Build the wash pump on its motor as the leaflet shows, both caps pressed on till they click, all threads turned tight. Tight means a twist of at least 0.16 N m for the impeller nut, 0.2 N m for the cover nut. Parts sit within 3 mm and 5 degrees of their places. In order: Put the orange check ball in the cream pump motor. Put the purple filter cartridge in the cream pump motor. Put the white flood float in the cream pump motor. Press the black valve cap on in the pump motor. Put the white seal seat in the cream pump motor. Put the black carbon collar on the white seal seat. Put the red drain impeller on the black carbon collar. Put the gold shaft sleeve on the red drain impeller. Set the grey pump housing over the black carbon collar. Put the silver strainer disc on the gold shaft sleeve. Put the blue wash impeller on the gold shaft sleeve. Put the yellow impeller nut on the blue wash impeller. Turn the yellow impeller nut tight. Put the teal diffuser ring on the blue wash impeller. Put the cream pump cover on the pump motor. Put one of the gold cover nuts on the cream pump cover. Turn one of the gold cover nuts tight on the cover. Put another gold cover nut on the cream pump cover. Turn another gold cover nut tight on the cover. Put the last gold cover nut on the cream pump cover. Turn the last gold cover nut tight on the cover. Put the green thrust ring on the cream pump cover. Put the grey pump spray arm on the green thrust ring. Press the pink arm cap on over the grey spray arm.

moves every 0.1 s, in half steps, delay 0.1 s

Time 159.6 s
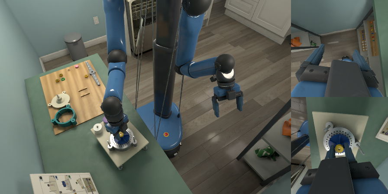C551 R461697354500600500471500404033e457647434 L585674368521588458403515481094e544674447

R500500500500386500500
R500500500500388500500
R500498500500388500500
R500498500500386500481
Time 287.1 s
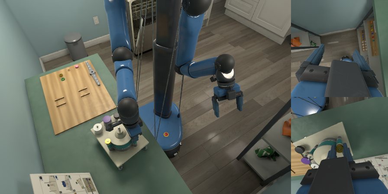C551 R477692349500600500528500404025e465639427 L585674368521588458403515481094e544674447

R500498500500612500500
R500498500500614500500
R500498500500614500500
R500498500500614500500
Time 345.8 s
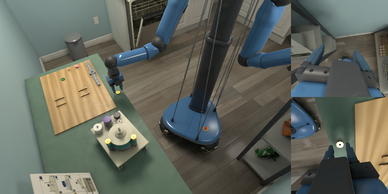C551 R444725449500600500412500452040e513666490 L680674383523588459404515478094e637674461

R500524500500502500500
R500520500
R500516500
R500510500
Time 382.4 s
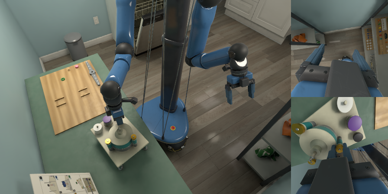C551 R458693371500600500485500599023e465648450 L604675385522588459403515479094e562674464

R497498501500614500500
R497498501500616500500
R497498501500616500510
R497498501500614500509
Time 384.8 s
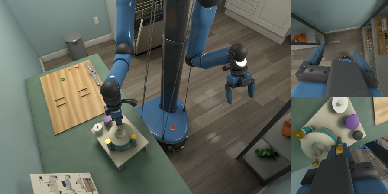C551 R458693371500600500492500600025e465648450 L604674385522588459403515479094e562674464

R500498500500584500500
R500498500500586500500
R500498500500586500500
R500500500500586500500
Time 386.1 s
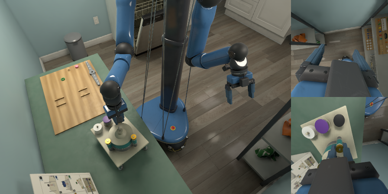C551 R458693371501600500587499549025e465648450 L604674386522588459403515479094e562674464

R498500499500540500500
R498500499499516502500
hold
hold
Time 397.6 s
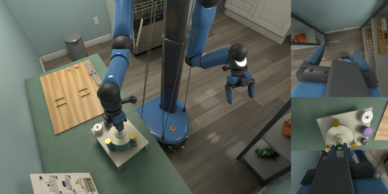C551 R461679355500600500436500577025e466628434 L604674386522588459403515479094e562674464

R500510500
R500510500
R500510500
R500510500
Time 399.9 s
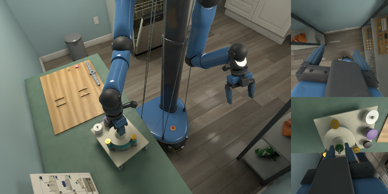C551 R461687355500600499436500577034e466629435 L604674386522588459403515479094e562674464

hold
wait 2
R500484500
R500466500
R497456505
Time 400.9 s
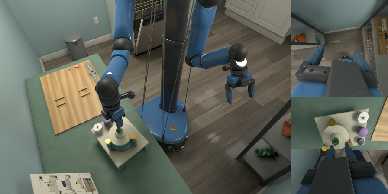C551 R458676362500600499431501572034e464637440 L604675385522588459403515479094e562674464

R456520585483480503504
R451530592482478505500
R449534600486476507506
R448536602489474508500
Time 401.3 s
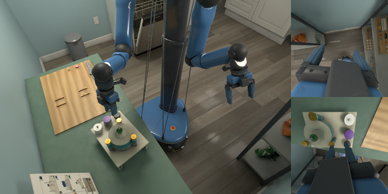C551 R446682385497599484418507557034e461658462 L604674386522588459403515479094e562674464

R448536602494472508507
R447538603500472509500
R447538605502470510500
R448536606505468509500
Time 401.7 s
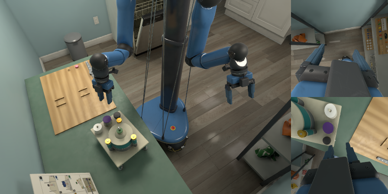C551 R436689405495598482408503540041e461668483 L604674386522588459403515479094e562674464

R448536606509468509504
R448536608512466508500
R448536606510466507500
R450538607511466505500
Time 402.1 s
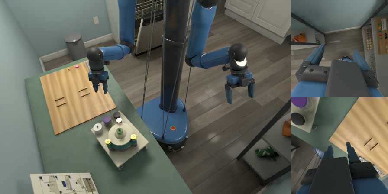C551 R425697428494599487401496516045e463673500 L604674386522588459403515479094e562674464

R449538609514466502503
R449536609515466500500
R449536609514466498500
R450536607512468497500
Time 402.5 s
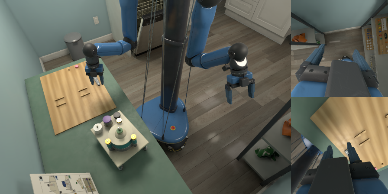C551 R414705452497600495401496489048e467674510 L604674386522588459403515479094e562674464

R450536607511468494503
R450536607509470495500
R448536606504472500500
R452536603502474501500
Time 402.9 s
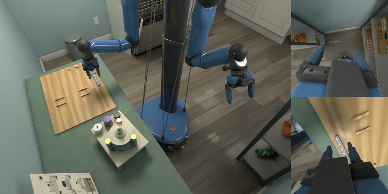C551 R403712475500600499406500467051e470674513 L604674386522588459403515479094e562674464

R454534598502476501500
R458528584502482501500
R466524568502486501503
R476522546
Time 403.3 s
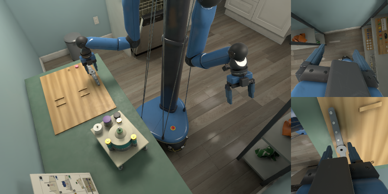C551 R395719493501600499412500453051e471674513 L604674386522588459403515479094e562674464

R485520528502496501500
R491512514
hold
hold
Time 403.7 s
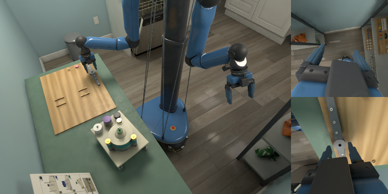C551 R393721497501600500412500452054e470674513 L604674386522588459403515479094e562674464

hold
hold
R500510500501498503500
R499520502
R499524502
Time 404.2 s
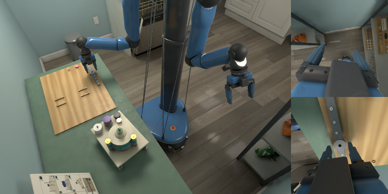C551 R393724497499600500413500451054e471674513 L604674386522588459403515479094e561674464

R498522499
R500520500
R500516500
R500510500
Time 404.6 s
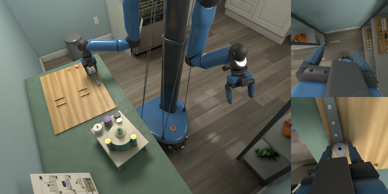C551 R393728497499600500413500451054e471674513 L604674386522588459403515479094e562674464

hold
hold
R500498500500500500478
hold
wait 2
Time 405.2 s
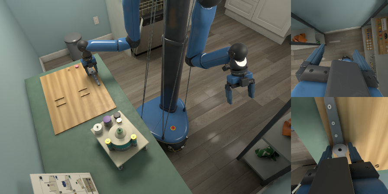C551 R393728497500600500413500451048e471674513 L604674386522588459403515479094e562674464

hold
hold
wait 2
R503486495
R507470485
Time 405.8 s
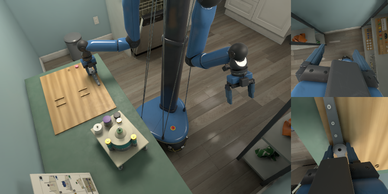C551 R393727497499600500413500451043e471674513 L604674386522588459403515479094e562674464

R519466465
R530468441500498500500
R540464419
R547458405499496497500
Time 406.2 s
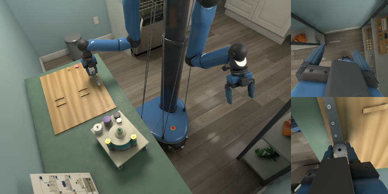C551 R398720484499600501413499450043e472674514 L604674386523588459403515479094e561674464

R549454399499496497500
R550454398498496499500
R550454398495496502500
R548456397491496505500
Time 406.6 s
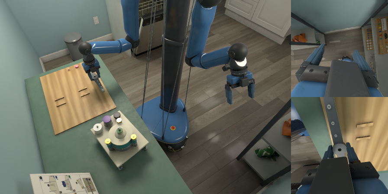C551 R411708459497600499415497447043e469674512 L604674386523588459403515479094e561674464

R547454394488496507500
R550454393486496507500
R550454393486494507500
R547454394485494504500
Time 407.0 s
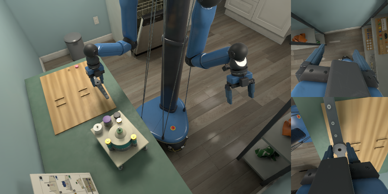C551 R420700439492599491417488445043e465673505 L604674386523588459403515479094e561674464

R547452394486496502500
R550454393486496502500
R550454393487494500500
R550452393489494499500
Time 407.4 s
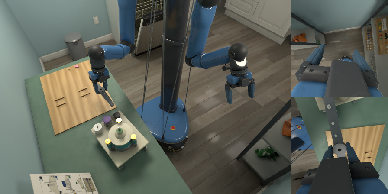C551 R431690415491598481420481444043e462671492 L604674386523588459403515479094e561674464

R549452395490496498500
R551454396493496497500
R551456396497496496500
R551460396502496496500
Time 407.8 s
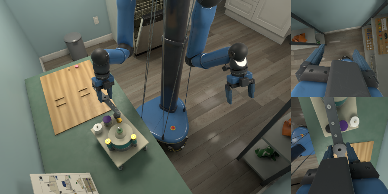C551 R442680392493597477421481442043e461664473 L604674386523588459403515479094e561674464

R553468395509496495500
R553478395514496493500
R550486402518496495500
R546494411520496496500
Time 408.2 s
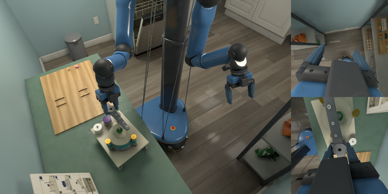C551 R454675370498599487422490438043e463649451 L604674386523588459403515479094e561674464

R540496424519498498500
R532496436516498499500
R523502456510498498500
R512508475505500498500
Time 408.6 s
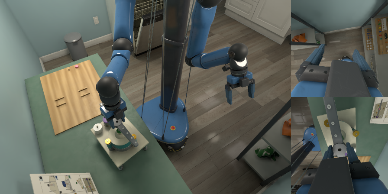C551 R461675356499600500423499436043e466630435 L604675385522588459403515479094e561674464

R505506489
hold
R499500502
hold
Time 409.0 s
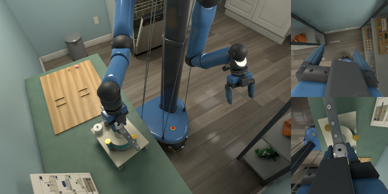C551 R462676354500600500423500436043e466627433 L604674386522588459403515479094e561674464

hold
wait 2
R497500501
R496502500
R495504502
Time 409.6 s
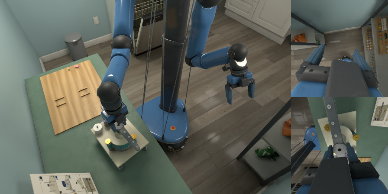C551 R461677354500600501423500436043e466627433 L604674386522588459403515479094e562674464

hold
R500502500
R500504500
R500508500
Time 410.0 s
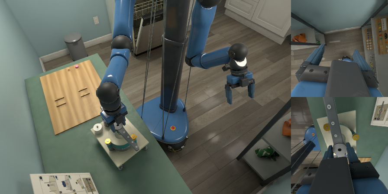C551 R461678354500600501423500436043e466627434 L604674386522588459403515479094e562674464

R500510500
R500510500
R501510503
R501510503
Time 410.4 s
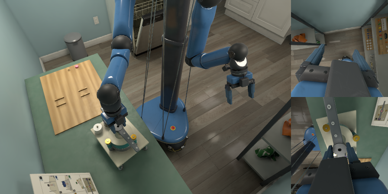C551 R461680354500600501423500436043e466628434 L604674386522588459403515479094e562674464

R500508500
R500508500
R500510500
R500510500
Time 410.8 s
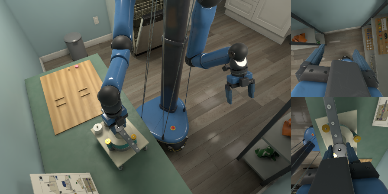C551 R461682354500600501423500436043e466628434 L604674386522588459403515479094e561674464

R500510500
R500508500
hold
hold
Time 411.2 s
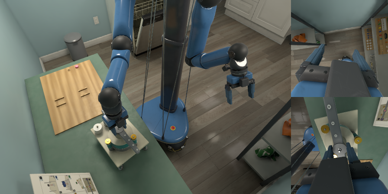C551 R461684354500600500423500436043e466628434 L604674386522588459403515479094e561674464

R499500502500500500510
R499500502500500500507
hold
hold
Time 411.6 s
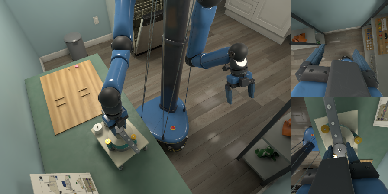C551 R461684354500600500423500436053e466628434 L604674386522588459403515479094e561674464

R500500500
hold
hold
hold
R499482502
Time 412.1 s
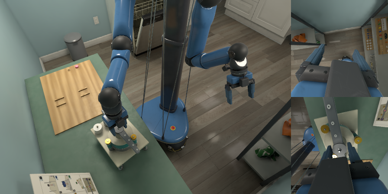C551 R461684354500600500423500436050e466628434 L604674386522588459403515479094e561674464

R497466507
R486468526500504500500
R473480545500510500500
R459492560493516501500
